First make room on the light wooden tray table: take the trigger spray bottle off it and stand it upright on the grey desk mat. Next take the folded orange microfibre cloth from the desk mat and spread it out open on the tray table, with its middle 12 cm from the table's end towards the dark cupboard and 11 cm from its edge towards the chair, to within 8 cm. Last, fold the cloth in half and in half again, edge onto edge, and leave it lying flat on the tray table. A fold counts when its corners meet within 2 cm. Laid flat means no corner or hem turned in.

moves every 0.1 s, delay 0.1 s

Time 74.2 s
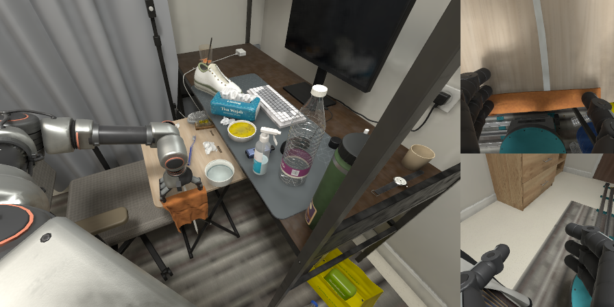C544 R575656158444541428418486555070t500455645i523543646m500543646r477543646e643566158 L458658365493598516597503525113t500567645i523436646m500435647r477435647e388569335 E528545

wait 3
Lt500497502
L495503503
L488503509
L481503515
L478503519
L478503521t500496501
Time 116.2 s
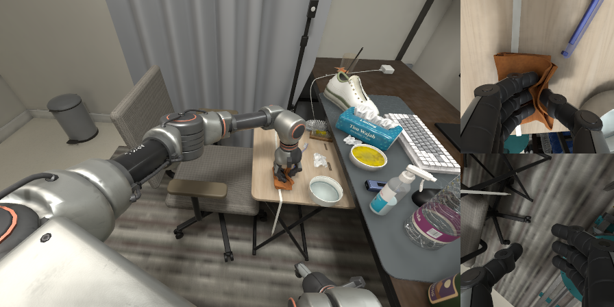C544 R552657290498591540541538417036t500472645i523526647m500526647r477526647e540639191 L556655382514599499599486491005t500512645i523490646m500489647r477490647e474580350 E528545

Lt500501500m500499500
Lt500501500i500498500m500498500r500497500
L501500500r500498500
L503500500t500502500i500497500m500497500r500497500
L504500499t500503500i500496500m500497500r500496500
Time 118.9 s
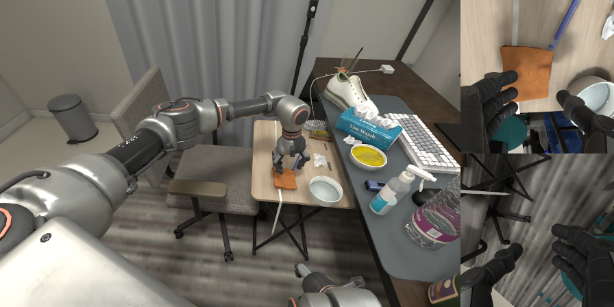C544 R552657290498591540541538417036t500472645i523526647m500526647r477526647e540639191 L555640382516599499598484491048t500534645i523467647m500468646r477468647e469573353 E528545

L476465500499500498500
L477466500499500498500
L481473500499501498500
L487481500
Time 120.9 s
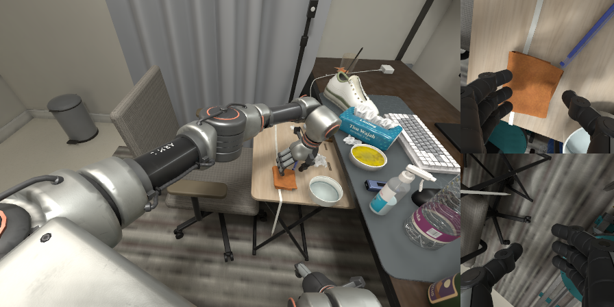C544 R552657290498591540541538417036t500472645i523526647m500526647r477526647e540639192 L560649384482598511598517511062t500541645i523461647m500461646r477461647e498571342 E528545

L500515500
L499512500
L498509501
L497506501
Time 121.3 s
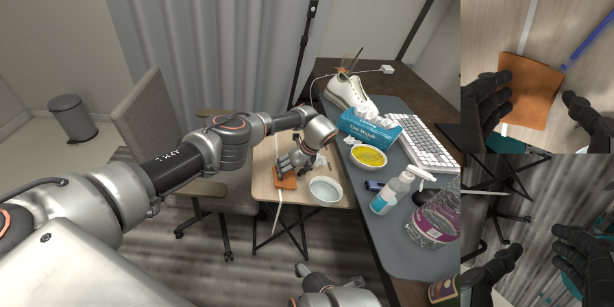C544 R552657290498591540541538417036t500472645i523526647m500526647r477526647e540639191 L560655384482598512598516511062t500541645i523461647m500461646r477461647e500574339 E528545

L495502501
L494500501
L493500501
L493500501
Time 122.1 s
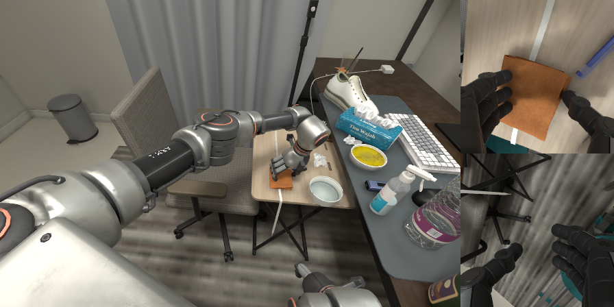C544 R552657290498591540541538417036t500472645i523526647m500526647r477526647e540639191 L555656385482598512598516511062t500541645i523461647m500461646r477461647e494575343 E528545

hold
hold
L501492499
L502484498t500503500i500497500m500497500r500497500
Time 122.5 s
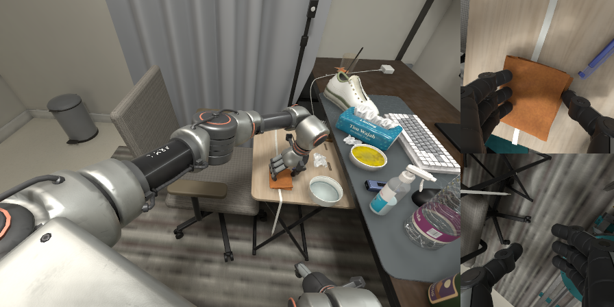C544 R552657290498591540541538417036t500472645i523526647m500526647r477526647e540639191 L554656385482598512598516511062t500541645i523461647m500461646r477461647e493575343 E528545

L502479498t500506500i500493500m500494500r500494500
L499477498499500498500
L493471497498501495500
L486464496496501493500
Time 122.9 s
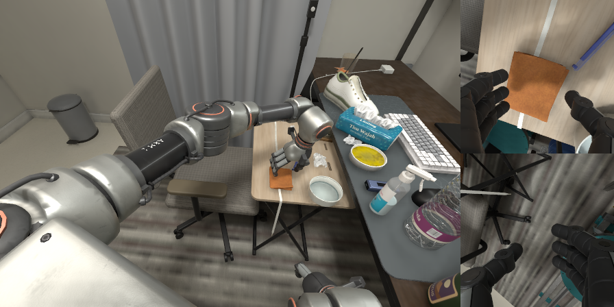C544 R552657290498591540541538417036t500472645i523526647m500526647r477526647e540639191 L554646384485598511598514511072t500545645i523456647m500456646r477456647e489571346 E528545

L482458495495501491500
L481455495495501490500
L481455495495501490500
L482457496495501491500
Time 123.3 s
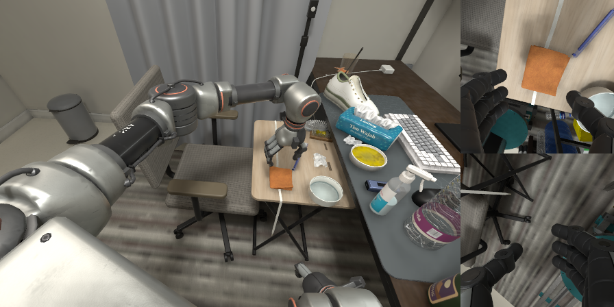C544 R552657290498591541541538417036t500472645i523526647m500526647r477526647e540639191 L547628382498600506600501508074t500546645i523455647m500455646r477455647e471564355 E528545

L485465497495501493500
L489475497496500495500
L495487498498500497500
hold
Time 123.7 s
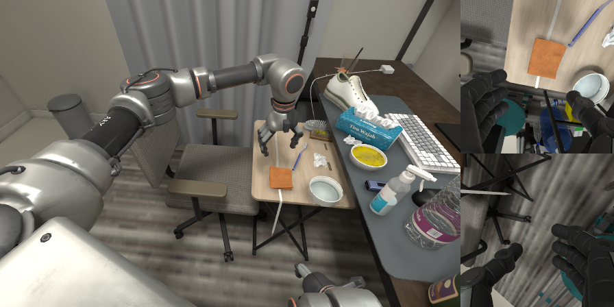C544 R552657290498591540541538417036t500472645i523526647m500526647r477526647e540639191 L542614380508600501599491508074t500546645i523455647m500455646r477455647e457560358 E528545

L500500500
hold
hold
hold
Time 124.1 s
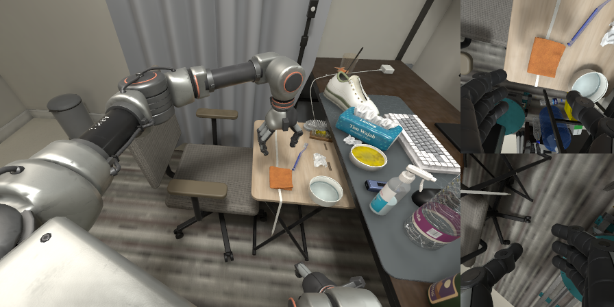C544 R552657290498591540541538417036t500472645i523526647m500526647r477526647e540639191 L541614380509600501599491508074t500546645i523455647m500455646r477455647e456559358 E528545

hold
hold
hold
hold
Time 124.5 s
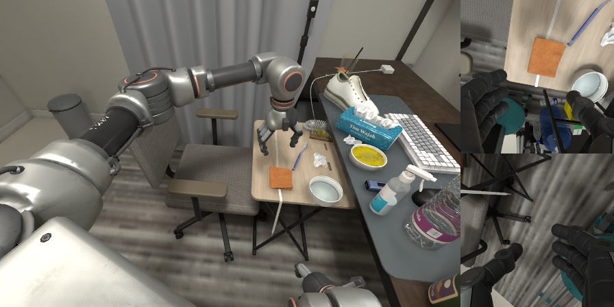C544 R552657290498591540541538417036t500472645i523526647m500526647r477526647e540639191 L541614380509600501599491508074t500546645i523455647m500455646r477455647e456559358 E528545

done
